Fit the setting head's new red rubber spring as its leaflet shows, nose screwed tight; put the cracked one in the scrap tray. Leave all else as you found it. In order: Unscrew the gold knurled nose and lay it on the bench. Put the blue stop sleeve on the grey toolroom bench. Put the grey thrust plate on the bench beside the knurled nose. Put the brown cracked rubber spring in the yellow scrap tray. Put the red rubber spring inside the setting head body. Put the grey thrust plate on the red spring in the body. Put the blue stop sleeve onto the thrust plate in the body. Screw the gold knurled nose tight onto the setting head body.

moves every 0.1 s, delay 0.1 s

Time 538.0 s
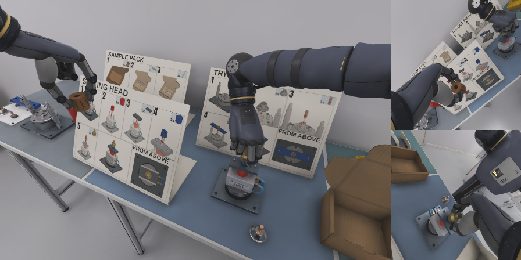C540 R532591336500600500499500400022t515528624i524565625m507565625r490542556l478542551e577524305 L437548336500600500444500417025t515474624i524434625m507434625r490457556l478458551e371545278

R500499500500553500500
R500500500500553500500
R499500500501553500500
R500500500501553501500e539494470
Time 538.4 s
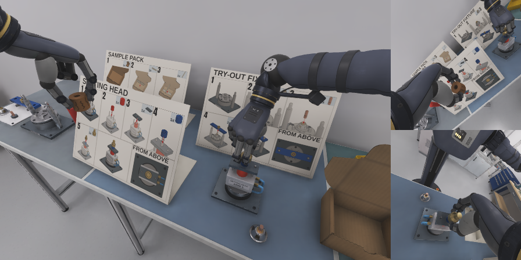C540 R532591336500600500427500431022t515528624i524565625m507565625r490542556l478542551e593522297 L437548336500600500444500417025t515474624i524434625m507434625r490457556l478458551e371545278

R500500500500553501500e538498469
R500499500500552501500 Lt502487497
R500499500500541501500e514485476
R499499500501528500500t501511497i499494498m500494498r500501500e509492485
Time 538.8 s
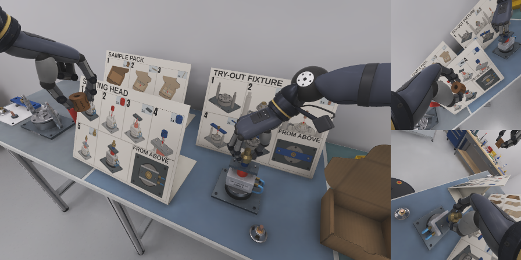C540 R532591336500600500400500504022t515528624i524564625m506565625r490542556l478542551e607518284 L437548336500600500444500417025t516474624i524434625m507434625r490457556l478458551e371545278

R499500500501517500500t501504499i500498499m500498499
R500500501500509500500t501500500i500501500m500501500r500499500
Rt501499500i500503500m500502500r500499500
Rt500497500i500504500m500503500
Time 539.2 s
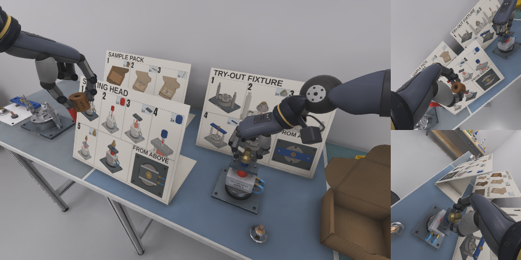C540 R532591336500600500406500533024t515526624i525565625m507566625r490543556l478542551e609514280 L437548336500600500444500417025t516474624i524434625m507434625r490457556l478458551e371545278

R500500500t500496500i500504500m500504500
Rt500495500i500506500m500505500r500498502l500499501
Rt500497500i499504500r500499506l500498505
R500500500500498500500t500499500r500500505l500499504
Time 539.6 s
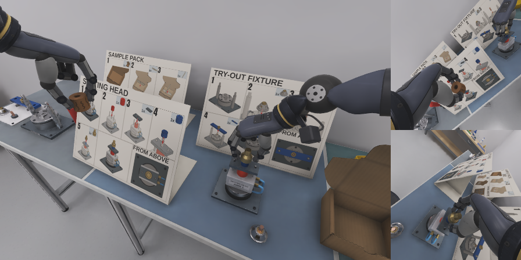C540 R532591336500600500406500533033t515522624i525570625m507570625r490541556l478541551e609514280 L437548336500600500444500417025t516474624i524434625m507434625r490457556l478458551e371545278

R500500500500488500500r500500504l500500505
R500500500500476500500r500500502l501499504
R500500500500462500500r500500502l501499504
R500500500500451500500r500500502
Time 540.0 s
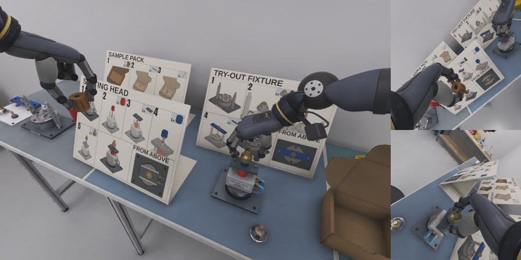C540 R532591336500600500401500515036t515521624i524572625m507572625r490540562l478540557e610519283 L437548336500600500444500417025t516474624i524434625m507434625r490457556l478458551e371545278

R500500500500447500500r500500502
R499500500500447500500r500500502
R499500500499447500500r500500502
R499500500499446499500e458506527
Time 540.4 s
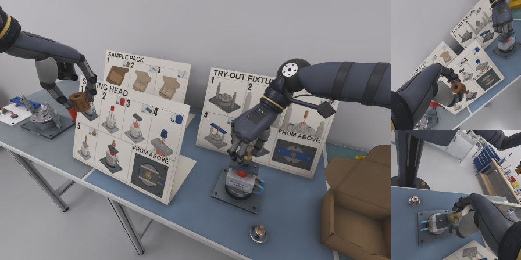C540 R532591336499600501418500443036t515521624i524572625m507572625r490540565l479539559e601529295 L437548336500600500444500417025t516474624i524434625m507434625r490457556l478458551e371545277

R499500500500446499500
R500500500501447499500
R500500500501447499500e464494512
R500500499500447498500e463482507
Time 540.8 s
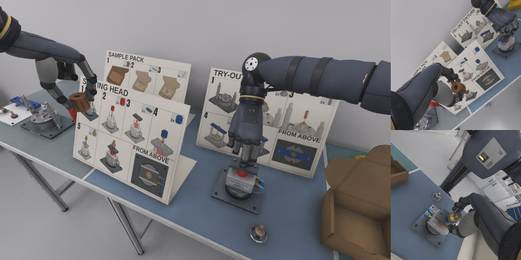C540 R532591336498600500485500401036t515521624i524572625m507572625r490540566l479539559e585532305 L437548336500600500444500417025t516474624i524434625m507434625r490457556l478458551e371545277

R500500499501447498500e467476502
R500500500501446499500
R501499500500446499500e488486497
R501499500500447499500
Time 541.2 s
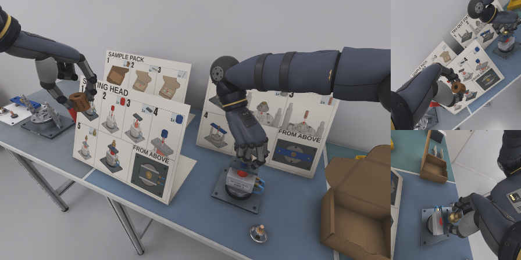C540 R532591336499600500569501427036t515521624i524572625m507572625r490540566l479539559e572523306 L437548336500600500444500417025t516474624i524434625m507434625r490457556l478458551e372545278

R501500500501447499500
R500500500501447500500e506479489
R500499500500447500500e509475486
R500499499500447500500
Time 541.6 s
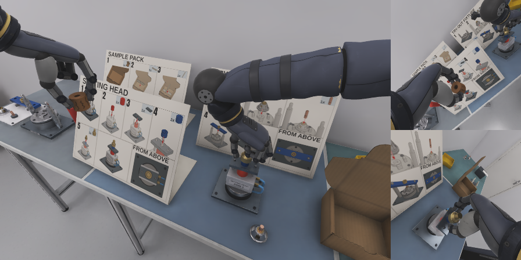C540 R532591336499600500599501489036t515521624i524572625m507572625r490540566l479539559e573518303 L437547336500600500444500417025t516474624i524434625m507434625r490457556l478458551e371545278

R500500499500447500500
R501500500500447500500
R501500500500448500500
R500500499500450500500
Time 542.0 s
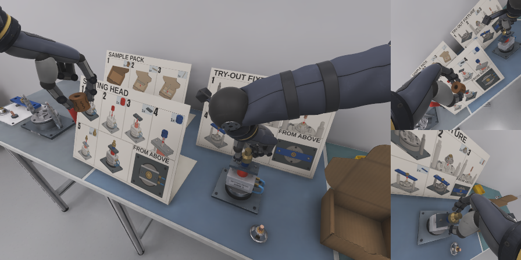C540 R532591336500600500576500565036t515521624i524572625m507572625r490540566l479539559e585513297 L437548336500600500444500417025t516474624i524434625m507434625r490457556l478458551e371545278

R500499499501459500500
R500499500501472500500
R500500500500486500500
hold
